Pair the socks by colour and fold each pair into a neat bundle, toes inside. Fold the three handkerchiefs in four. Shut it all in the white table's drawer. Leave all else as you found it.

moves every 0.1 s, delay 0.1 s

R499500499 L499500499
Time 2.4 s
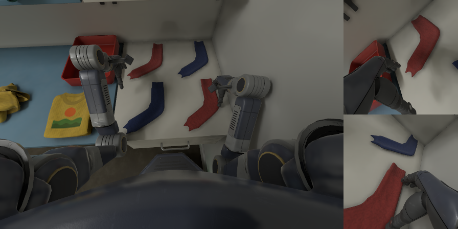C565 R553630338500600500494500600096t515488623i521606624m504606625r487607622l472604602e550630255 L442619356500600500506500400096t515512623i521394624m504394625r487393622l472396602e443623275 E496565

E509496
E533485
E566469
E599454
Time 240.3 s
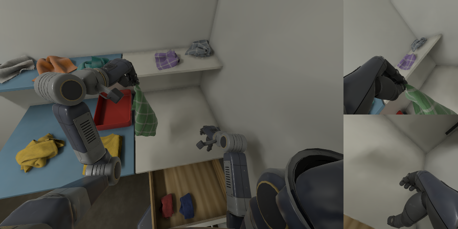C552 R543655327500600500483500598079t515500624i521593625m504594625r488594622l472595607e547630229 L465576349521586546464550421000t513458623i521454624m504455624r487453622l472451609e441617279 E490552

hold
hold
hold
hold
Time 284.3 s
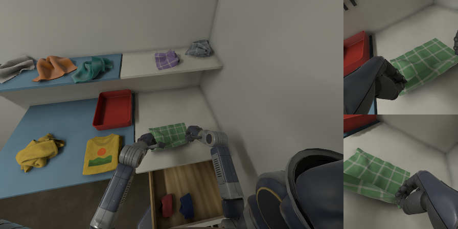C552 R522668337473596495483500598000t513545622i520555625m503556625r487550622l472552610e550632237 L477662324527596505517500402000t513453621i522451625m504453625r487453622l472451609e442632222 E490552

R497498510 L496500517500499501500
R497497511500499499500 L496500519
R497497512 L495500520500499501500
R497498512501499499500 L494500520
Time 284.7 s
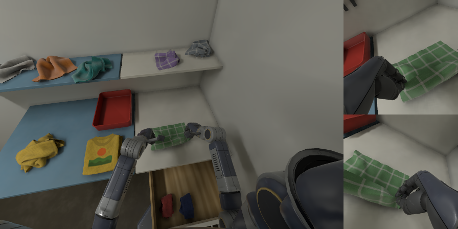C552 R521667341474596495482501598000t513545622i520555625m503556625r487550622l472552610e549633242 L476662331526596505519500402000t513453621i522451625m504453625r487453622l472451609e444633230 E490552

R497498512501499499500 L494500520500499501500
R497499512501499499500 L495500520500499501500
R497500512 L496500520500499501500
R497500512500500499500 L495501520500499501500
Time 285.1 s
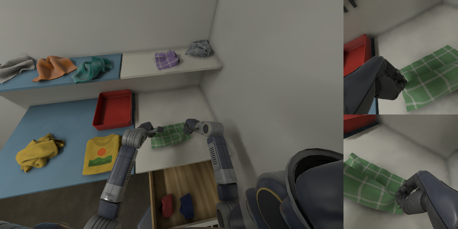C552 R520666347476597495480500598000t513545622i520555625m503556625r487550622l472552610e548633248 L473662341525597505520500402000t513453621i522451625m504453625r487453622l472451609e445633239 E490552

R497501512500500499500 L495502519
R496503511 L494505519
R496504511 L494509519
R497506511 L495511518
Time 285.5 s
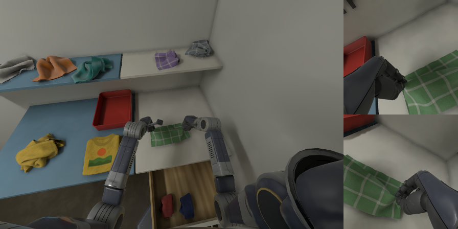C552 R519667353477597495479500598000t513545622i520555625m503556625r487550622l472552610e548633254 L471663351524597505521500402000t513453621i522451625m504453625r487453622l472451609e446632247 E490552

R498507511 L496513516
R498508509 L496514513
R498509507 L497513510
R498508505 L498511507
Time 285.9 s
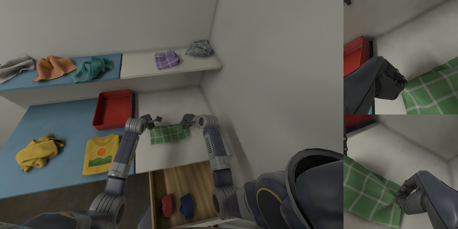C552 R519670358477597495480501598000t513545622i520555625m503556625r487550622l472552610e547633259 L470669358524597505521500402000t513453621i522451625m504453625r487453622l472451609e447631253 E490552

R498506503 L498509504
R499504501 L498506501
hold
hold
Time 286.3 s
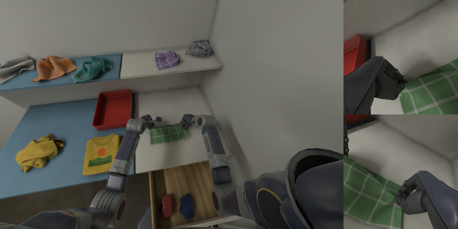C552 R518673360477597495479501598000t513545622i520555625m503556625r487550622l472552610e547633260 L469673361524597505521500402000t513453621i522451625m504453625r487453622l472451609e447630254 E490552

hold
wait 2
R499499498503500500500
R499498498505500501500
R499497498507500502500
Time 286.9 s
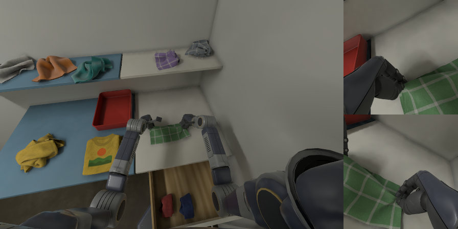C552 R518673360477597497480499598000t513545622i520555625m503556625r487550622l472552610e547633259 L469673361524597505521500402000t513453621i522451625m504453625r487453622l472451609e447630254 E490552

R500497499510500502500
R500498498511500502500
R501498498511500502500 L499500500
R500499498511500502500 L498500500
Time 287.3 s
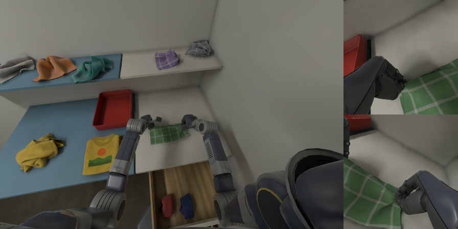C552 R518672360474596509480485597000t513545622i520555625m503556625r487550622l472552610e548633253 L469673361524597505521500402000t513453621i522451625m504453625r487453622l472451609e447630254 E490552

R500500497511500502500
R500501496510500503500 L498500499
R501503495510500503500 L498501499
R502507493508500502500 L498504500
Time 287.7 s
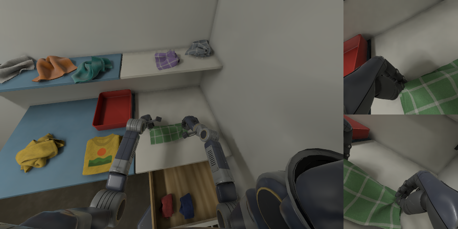C552 R518672360470592525480469593000t513545622i520555625m503556625r487550622l472552610e549633246 L469673361524597505521500402000t513453621i522451625m504453625r487453622l472451609e447630255 E490552

R502510491506500501500 L498506500
hold
R499502497501500500500
hold
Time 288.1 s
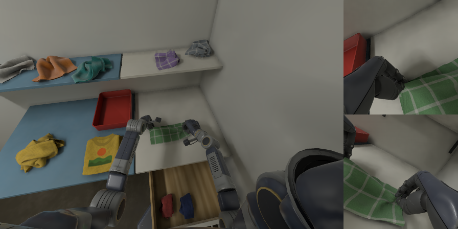C552 R519675358468589533481460590000t513546622i520555625m503556625r487550622l472552610e549633241 L468675362524597505521500402000t513453621i522451625m504453625r487453622l472451609e447630255 E490552

hold
R499498501t507531481 L499499500t507471483i496523488m502511493
R499497502t505521489i500486494m501494497r500504500l499505500 L499499502t505481490i498513494m501503497r500495500l499495500
R499498503t503498499i500501498m501504499r500511500l499510500 L499499503t503504500i500496499m500488501r500487500l498487501
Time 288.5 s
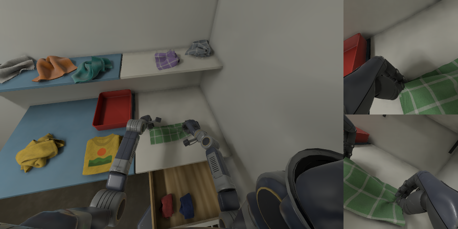C552 R519675358468589533481460590000t513546622i520555625m503556625r487550622l472552610e549633241 L468675362524597505521500402000t513453621i522451625m503453625r487453622l472451609e447630255 E490552

R499498503t502482502i500512500m501511500r500516500l500517500 L498500502t502521503i500484501m499482500r500480500l499481500
R498498503t501478503i499514501m500512501r500511500 L498500502t502525504i499481500m499483500l500485500
R498497502t500480503i500513501m500509501r500509500 L498500502t503527504i498481499m501488500l501492499
R498497502t500492501i500504500m500503500l501504499 L499499502t501510501i499492499r500496500l501495499
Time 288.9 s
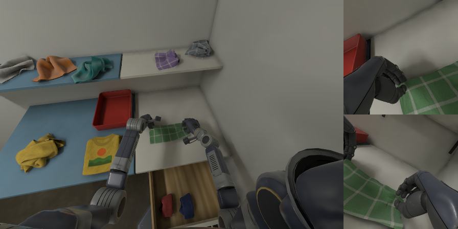C552 R519675360468589533481460590018t515533623i521564625m504566625r487564622l472567610e549633243 L468675363524597505521500402014t515467623i522439626m503437625r487435622l471434610e447629257 E490552

R498497502t500499500 L499499502t500501500i500498500
R498499501l500501500 Lm500499500l501498500
R499499500 L499499500t499497500
R499494502 L498495500i500501500
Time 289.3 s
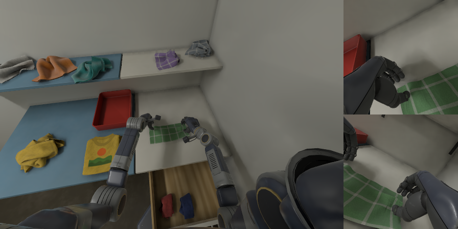C552 R519674361468589533481460590029t515525624i521569625m504569625r487569622l473571609e549633244 L468675365524597505521500402030t515476624i521431625m504432625r487431622l472429609e447629258 E490552

R499489504 L498489501t500499500
R499485504 L497484502
R500481504 L496480501
R501479503497499498500 L496479499500503501500
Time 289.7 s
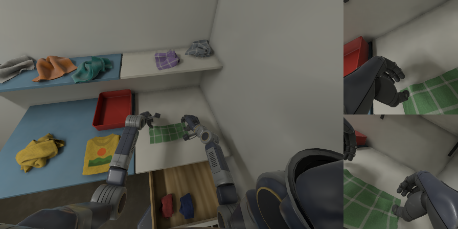C552 R518670363468589533481460590029t515525624i521569625m504569625r487569622l472571609e549633245 L467671366524597505521500402028t515475624i521431625m504432625r487431622l473429609e447629259 E490552

R503480502492498495500 L496479496500507503500
R507481501491498494500 L496480494500509503500
R509481500491498494500 L496481492500509503500
R509484499492498495500 L497484491499507503500
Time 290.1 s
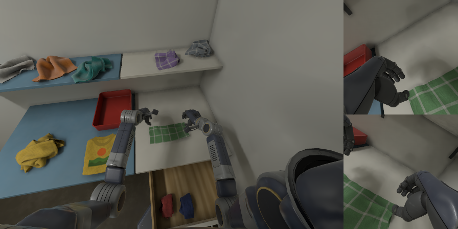C552 R520662364472592526477467592029t515525624i521569625m504569625r487569622l472571609e548633251 L466663365521598503514500401028t515475624i521432625m504432625r487431622l473429609e446628260 E490552

R508487499494498496500 L497488491499506502500
R504493499 L498493494
R501498499499500499500
L500500498500500500500
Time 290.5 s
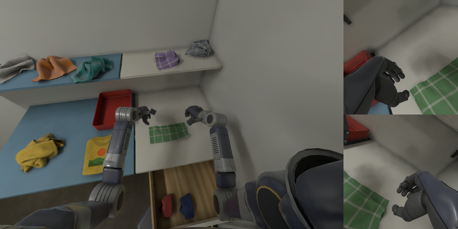C552 R524656364478596515473479594029t515525624i521569625m504569625r487569622l472571609e547633257 L464656362518598501504500400028t515475624i521432625m504432625r487431622l473429609e445628260 E490552

hold
Lt500505500i500496500m500495500r500495500l500495500
R500499499 L501500499501503500500t500506500i500494500m500494500r500494500l500494500
R503498499 L504500498501507501500t500505500
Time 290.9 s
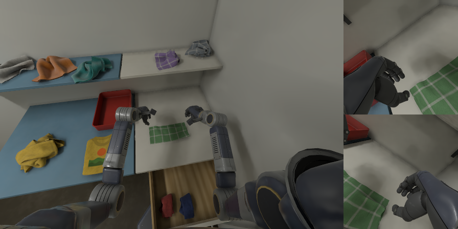C552 R525656364478596515473480594029t515525624i521569625m504569625r487569622l472571609e547633257 L465656361518598501504500400030t515476624i521431625m504431625r487430622l473428609e445628260 E490552

R505496499501501499500 L507500497501511502500
R506496500 L509500496501513502500
R507496500500501498500 L510501495501515501500
R508495500500502498500 L511502495501516501500
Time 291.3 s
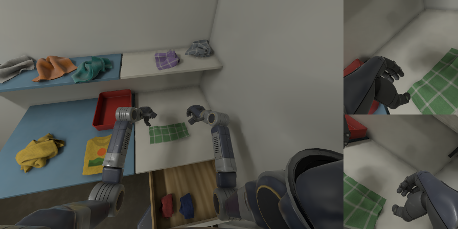C552 R527655364479597515474479594029t515525624i521569625m504569625r487569622l472571609e547633257 L468656360515599499485501401040t515480624i521426625m504426625r487425622l473423609e445628260 E490552

R508494500 L511502496501516502500
R508494499501501498500 L512502496502517502500
R508494499501501498500 L512503495502517502500
R507494499500501498500 L511503495501516502500
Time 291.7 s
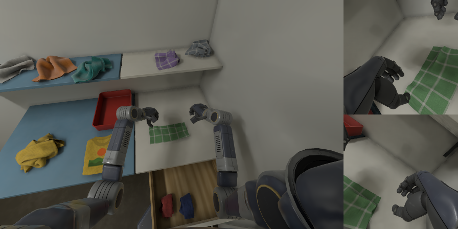C552 R531652365482597517475479595029t515525624i521569625m504569625r487569622l472571609e547633258 L474658359512599498460503408040t515480624i521426625m504426625r487425622l473423609e444627262 E490552

R507493500500501498500 L512504495501516502500
R507493500501502499500 L512504496502517501500
R507493499501502499500 L512504496501517501500
R507493499500501498500 L512504495501517502500
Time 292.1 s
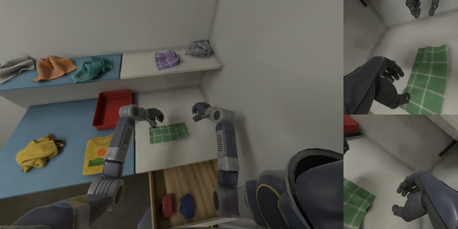C552 R535650365485597518477479595029t515525624i521569625m504569625r487569622l472571609e547633259 L479659357508600497438503421040t515480624i521426625m504426625r487425622l473423609e444626264 E490552

R507493499500501498500 L513505494502517502500
R507492499501502498500 L513505495502516501500
R507491499501502497500 L514506495501516501500
R507491499501502497500 L515507495502517501500
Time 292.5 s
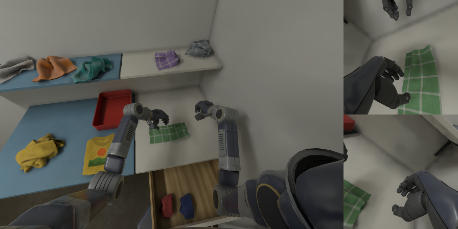C552 R538646365488598518479479595029t515525624i521569625m504569625r487569622l472571609e547633259 L485662356505600498420502440040t515480624i521426625m504426625r487425622l473423609e444625268 E490552

R507490499501502497500 L515508494502517501500
R507489498500503497500 L515510494502516500500
R506490498500503497500 L513512495502516500500
R505491498501502497500 L510513496501516501500
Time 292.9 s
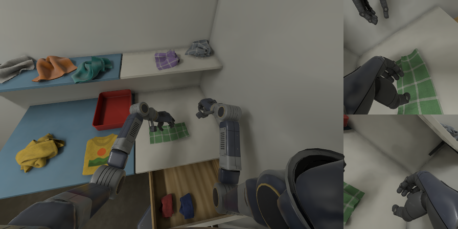C552 R542642365493598519482480596029t515525624i521569625m504569625r487569622l472571609e547633261 L492666354503600499407503462040t515480624i521426625m504426625r487425622l473423609e445622272 E490552

R503493499 L506514497501513501500
R502494499500501499500 L503515497501509500500
R501496499500501499500 L500515498501505500500
R500497499 L499512499
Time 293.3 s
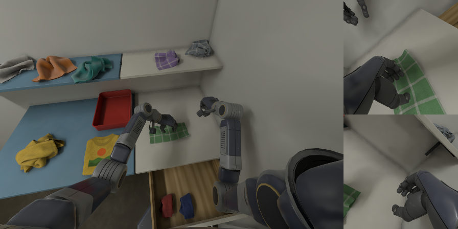C552 R544639365496598520483480596029t515525624i521569625m504569625r487569622l472571609e547632262 L495673353502600500402502480040t515480624i521426625m504426625r487425622l473423609e446619276 E490552

L499507498
hold
hold
hold
hold
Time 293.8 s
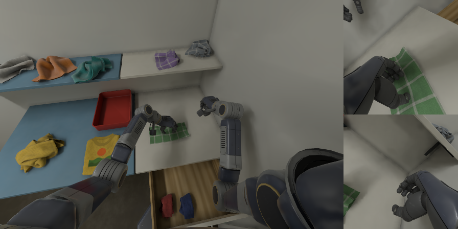C552 R544639365497598520483480596029t515525624i521569625m504569625r487569622l472571609e547632262 L495676353502600501402502480040t515480624i521426625m504426625r487425622l473423609e446619277 E490552

hold
L499501499
L499502498
L500501498
L500501498
L499501499
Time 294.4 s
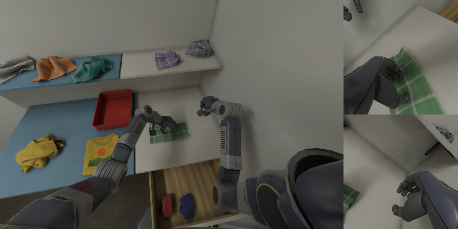C552 R544639365496598520483480596029t515525624i521569625m504569625r487569622l472571609e547632262 L495676353502600501402502480040t515480624i521426625m504426625r487425622l473423609e446619277 E490552

L499501499
L499502498
L499502498
L499502498
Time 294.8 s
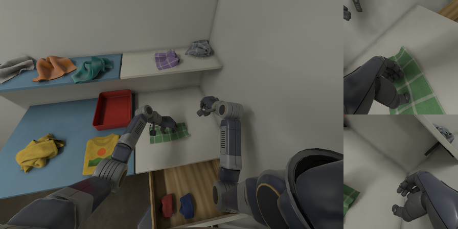C552 R544639365496598520483480596029t515525624i521569625m504569625r487569622l472571609e547632262 L495677353502600501402502480040t515480624i521426625m504426625r487425622l473423609e446619277 E490552

hold
L500501498
hold
L499501498
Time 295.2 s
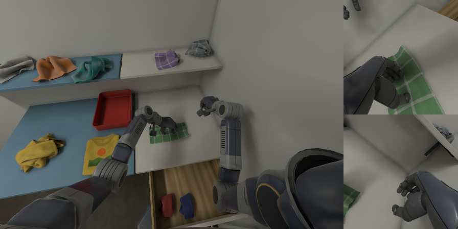C552 R544639365496598520483480596029t515525624i521569625m504569625r487569622l472571609e547632262 L495678353502600501402502480040t515481624i521426625m504426625r487425622l473423609e447619277 E490552

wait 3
L499502499
L499503498
L499503498
Lt500499500
hold
hold
Lt500495500i500504500m500505500r500506500l500505500
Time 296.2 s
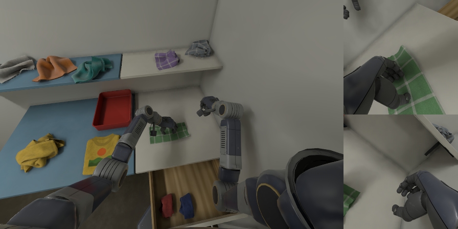C552 R544639365496598520483480596029t515525624i521569625m504569625r487569622l472571609e547632263 L495678354501600501402501480040t515481624i521426625m504426625r487425622l473423609e447619278 E490552

hold
L499504498i500504500m500505500r500506500l500505500
Lt500495500i500504500m500505500r500506500l500505500
L499503497i500504500m500505500r500506500l500505500
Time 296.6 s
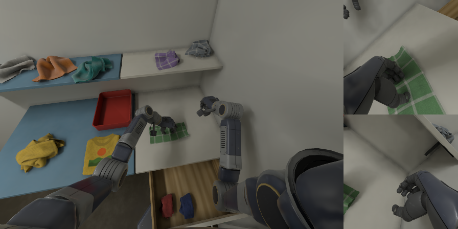C552 R544639365496598520483480596029t515525624i521569625m504569625r487569622l472571609e548632263 L495678354501600501402501480034t516479624i521429625m504430625r487431622l472428609e447619278 E490552

Li500504500m500505500r500506500l500505500
Lt500495500i500504500m500505500r500506500l500505500
Lt500494500i500504500m500505500r500506500l500505500
L500504497t500494500i500504500m500505500r500506500l500505500
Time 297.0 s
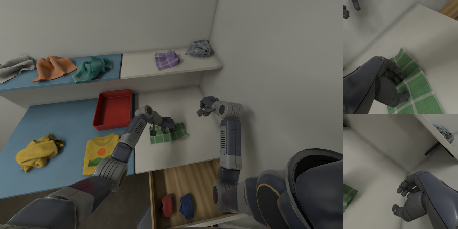C552 R544639365496598520483480596029t515525624i521569625m504569625r487569622l472571609e548632263 L495678354501600501402501480027t515477625i521434625m504436625r487438622l472434609e447619277 E490552

Lt500493500i500504501m500505500r500506499l500505500
Lt500492500i500504501m500505500r500506499l500505500
L499504498t500492499i500505500m500506500r500506500l500505500
L499503497t501491499i500507499m500506499r500505500l500505500
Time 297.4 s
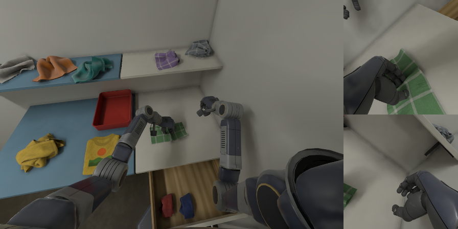C552 R544639365497598520483480596029t515525624i521569625m504569625r487569622l472571609e548632263 L495678354501600501402501480016t514472625i521440626m504443626r487447621l472441609e447619278 E490552

L499503497t500491499i500507499m500506499r500505500l500505500
Li500506500m500506500l501506500
Lt501493500i500505500l501506500
L499504497t501493500i500505500m500505500
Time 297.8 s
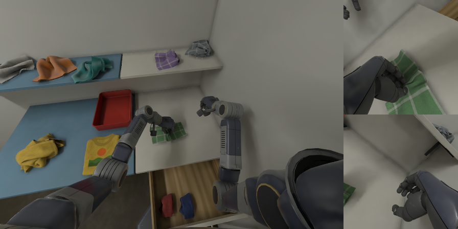C552 R544639365496598520483480596029t515525624i521569625m504569625r487569622l472571609e548632263 L495678354502600501402502480003t514466625i521447626m504449626r487452622l472448609e447619277 E490552

Lt501493499i500506498
Lt501488496i499506498m501504498
Lt503472488i498515494m501509495
Lt505459479i497522490m501513493
